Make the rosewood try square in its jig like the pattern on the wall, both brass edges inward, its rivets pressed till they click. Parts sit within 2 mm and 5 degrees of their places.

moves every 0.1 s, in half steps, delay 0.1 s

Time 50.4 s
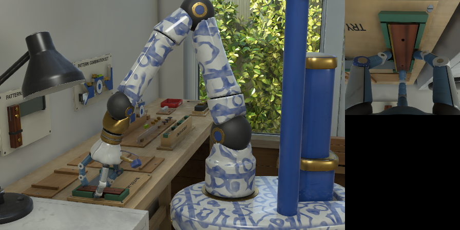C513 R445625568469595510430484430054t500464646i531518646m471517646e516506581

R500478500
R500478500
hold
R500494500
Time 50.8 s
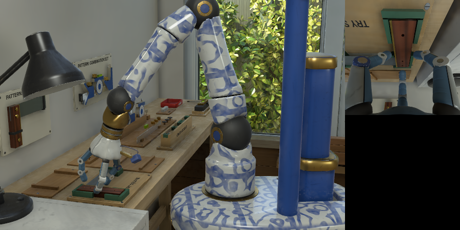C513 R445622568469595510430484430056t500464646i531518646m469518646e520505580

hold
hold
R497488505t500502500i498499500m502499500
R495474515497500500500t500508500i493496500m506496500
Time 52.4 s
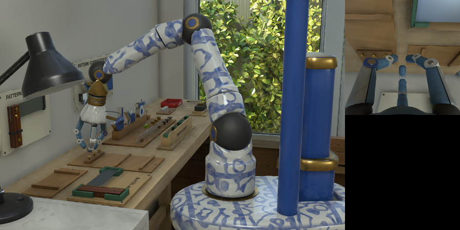C513 R431613629483598507429493430017t500482645i513507644m486508644e516521615

R485526553491500478500t500494503i508505504m493504504
R491522529495500486500
R495512512499500493500
R498506504t500498501
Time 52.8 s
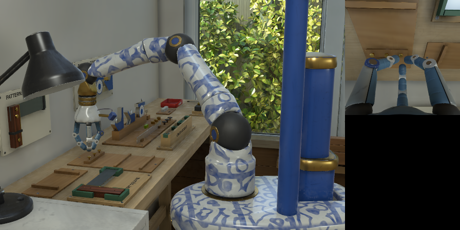C513 R428618642499600500428499430017t500482646i513508645m486508645e505535625

hold
R500500500
hold
hold
hold
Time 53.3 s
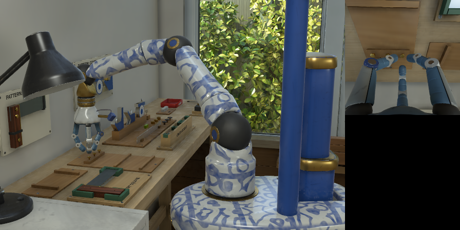C513 R428619643500600500428500430023t500480647i517510646m483510646e504536625

R500508500
R501518499
R501526499
R500528500
R500522500
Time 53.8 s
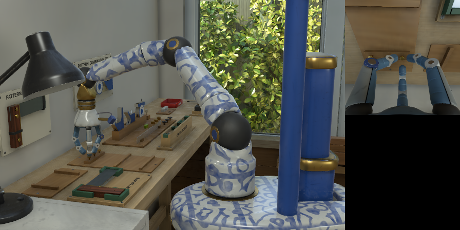C513 R428622642500600500428500430023t500480647i517510646m483510646e504537625

R500514500
R500506500
hold
hold
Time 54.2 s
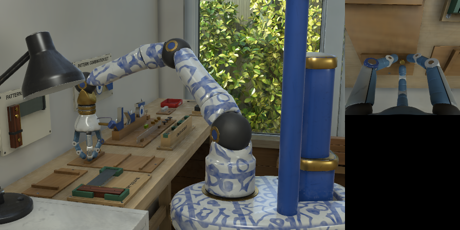C513 R428626643500600500428500430023t500480647i517510646m483510646e503538626

Rt500503500i498499500m502499500
Rt500505500i496498500m503498500
Rt500505500
Rt500505500i496498500m504498500
Rt500505500i496498500m504498500
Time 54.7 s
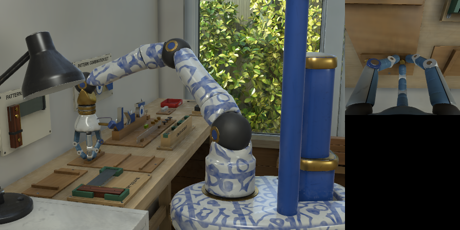C513 R428626643500600500428500430016t500485647i514508646m486508646e503538626

Rt500505500i496498500
Rt500505500i496497500m504498500
Rt500501499i499499499m501499499
Rt500504498i495497497m505497497
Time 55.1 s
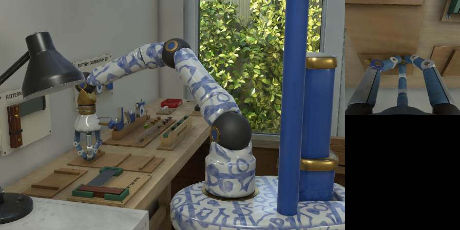C513 R428626643500600500428500430009t500489647i511507647m488507647e503538626

Rt500505496i493496495m507496495
Rt500506497m507496496
hold
Ri493496497m506496497
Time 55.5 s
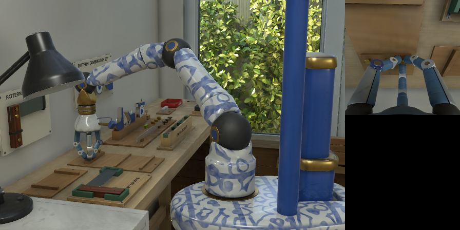C513 R428626643500600500428500430008t500489646i510506646m489506646e503538626

hold
hold
R500490500
R500480497
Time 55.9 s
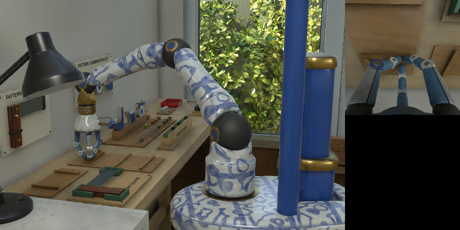C513 R428626643500600500428500430008t500489646i510506646m489506646e503538626

R507466483505502509500
R514458464510502518500
R530458431515500526500e573416449
R539468402515500529500
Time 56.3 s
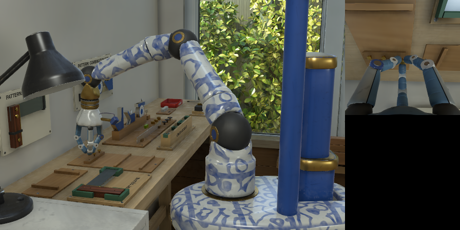C513 R429619638492600505428498431008t500489646i510506646m489506646e508531622

R547476381510500526500
R549482374503500519500
R548490373498498510500
R546494374491498502500e533460423
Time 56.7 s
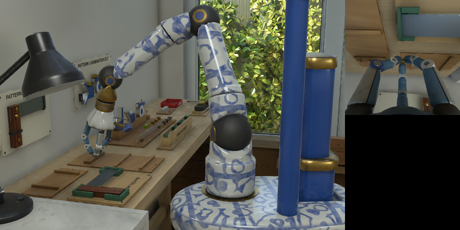C513 R439614614475596512429490430008t500489646i510506646m489506646e522512604

R546496374488498495500e525472438
R545498375487498488500e516482451
R543502374486498481500e499490466
R540506379486500475500e485498484
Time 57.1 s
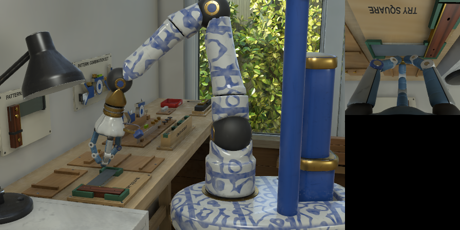C513 R449614588479598506429489430008t500489646i510506646m489506646e528505589

R535510394490500474500m507497497e472504501
R528512414492498475500
R518512439494498481500
R511512464497500487500
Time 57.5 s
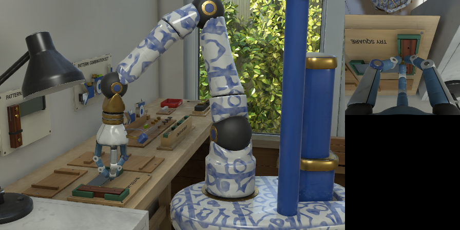C513 R457616568496600501428497431008t500489646i510506646m489506646e523506586

R505508482499500493500
R501502492
R500500497499500499500
hold
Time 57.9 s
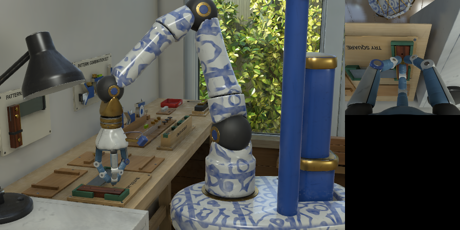C513 R458618564500600500428500431008t500489646i510506646m489506646e519507588

hold
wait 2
R507506499
R511514498
R509514498
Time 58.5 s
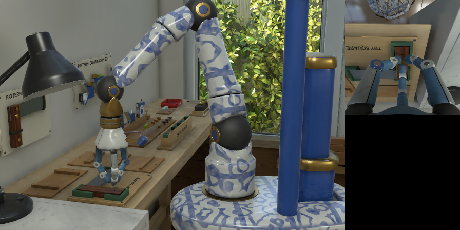C513 R458618564500600500428500431008t500489646i510506646m489506646e519507588

R500510500
R497506503t500505498i492497496
R497506503
R499508501
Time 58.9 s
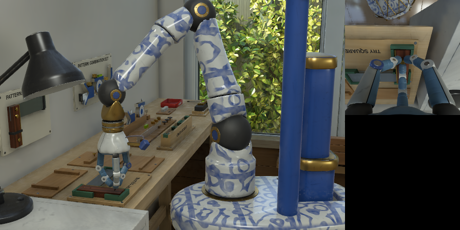C513 R459621564500600500428500431008t500489646i510506646m489506646e518507589

R500508500
R501504499
hold
hold
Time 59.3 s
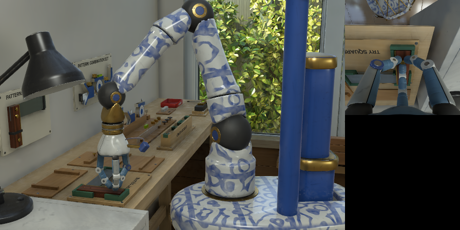C513 R459622564500600500428500431008t500489646i510507646m489506646e517508589

R500500500
Rt500504498i495497497m505497498
R500502500t500501499i498499499m502499499
Rt500499500i501500500m499500500
R500502500t500499500i501501500m499501500
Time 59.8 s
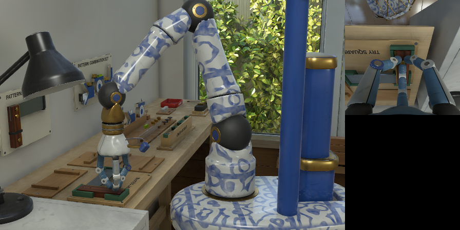C513 R459622564500600500428500431008t500489646i510507646m489507646e517508589

Rt500498500i502501500m498501500
Rt500497500i502501500m498501500
Rt500496500i503502500m497502500
Rt500496500
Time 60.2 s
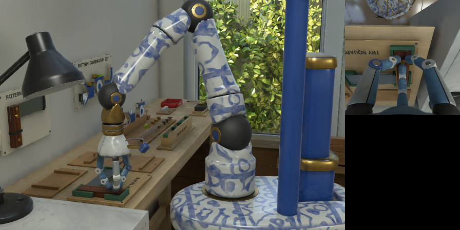C513 R459623564500600500428500431013t500487646i512508647m487508646e516508589

Rt500497500i502501500
Ri502500500
Ri501500500
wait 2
R499494499499500501500
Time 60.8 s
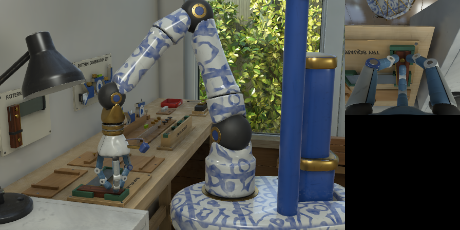C513 R459623564500600500428500431020t500482647i515509647m484509647e516508589

R495488497497500503500
R491488492495500507500
R486492491494500508500
R485498489494500508500
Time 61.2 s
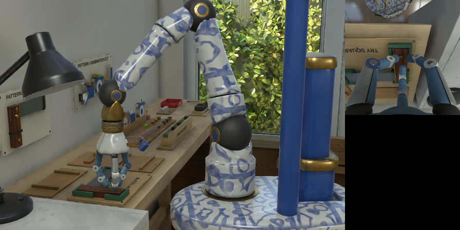C513 R458621563497600497428496431020t500482647i515509647m484509647e518507589

R488502492494500505500
R493506495496500504500
R499512499
R500518500
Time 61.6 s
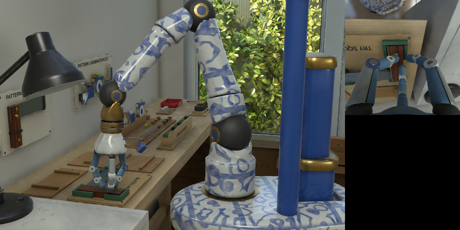C513 R455621561494600494428491431019t500482646i515509647m484509647e518508590

R500526500
R499532499t500497502
R497538497
Rt500493506
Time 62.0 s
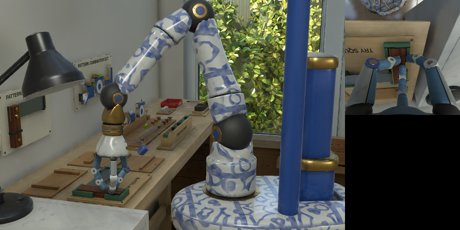C513 R457623562494600495428492431016t500488642i515509647m484509647e516508590

R492532491t500490508
Rt500489509
Rt500487510
R492530491t500483510i502501500m498500500
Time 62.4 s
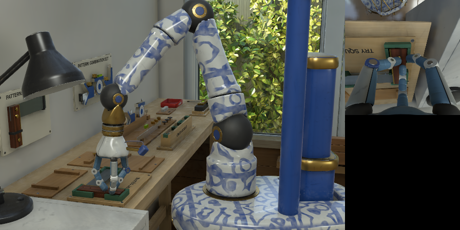C513 R457623562495600495428493431015t500489641i515509647m484510646e516508590

R491522492t500481510
R491510492t500480510
R495500494t500479510
R499490499t500481508
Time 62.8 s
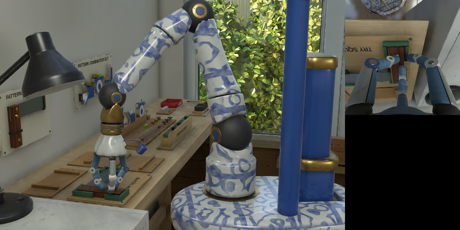C513 R456622561494600495428493431022t500483646i517510647m483510646e516508590

R499478511500500506500t500483506
R495468528501500510500e540486488
R486464560505500517500t500506497e550484488
R476466596509500522500t500513495e552486489
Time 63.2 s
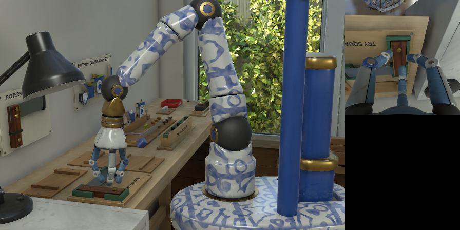C513 R454617565490599495428489431033t500465653i517510647m483510646e522506587

R470474617513502521500t500513495e537494499
R468484624516502518500t500507497e520502514
R468490627516502512500
R467494628515502508500t500501499
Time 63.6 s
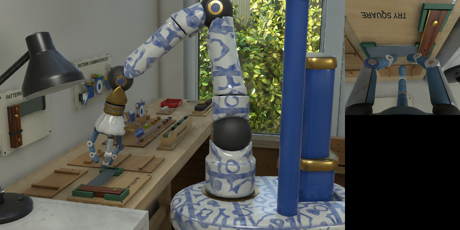C513 R448612589476597504430485430024t500479647i517510647m483510646e530505588

R467498628513502502500
R465502630509502498500
R465506630506502492500
R464510628502500487500e462558593
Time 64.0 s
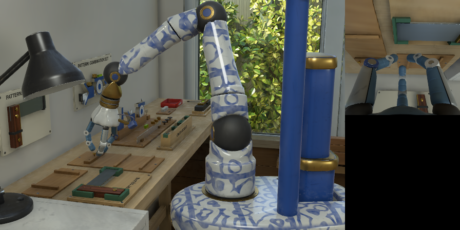C513 R440611616476596510429489430024t500480647i517510647m483510646e527510601

R462516627497500481500e450574598
R465520624493502477500e438584590
R469526604489502475500
R475528583489500478500
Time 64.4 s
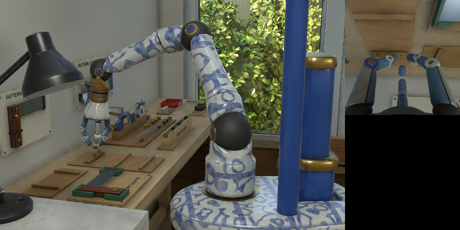C513 R433614641489599506428496431024t500480647i517510647m483510646e518524620

R482526556493500483500
R490520531496500490500
R495512512499500496500
R498506507500500497500
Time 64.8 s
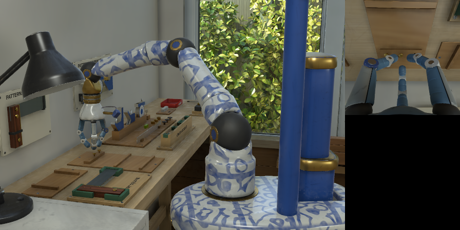C513 R430618652499600500428499431024t500480647i517510647m483510646e507537628

hold
hold
hold
hold
hold
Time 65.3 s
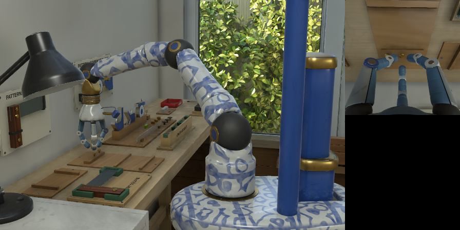C513 R430619652500600500428500431024t500480647i517510647m483510646e506539628

R501510499
R501520499
R501526499
R501526499
R500522500
